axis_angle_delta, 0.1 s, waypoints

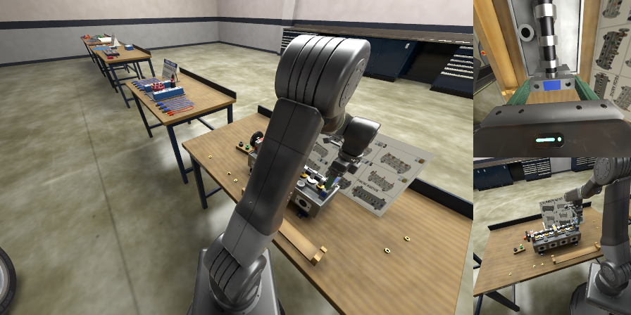R 349 -394 200, 0 0 -100, 62 -79 0, 85. Base. Camera -85 -3 703, 75 -1 -66, -2 -100 0

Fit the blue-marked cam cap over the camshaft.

position: 0.0 0.0 -0.8; gripper: 7.5
base: 0.0 0.0 0.0
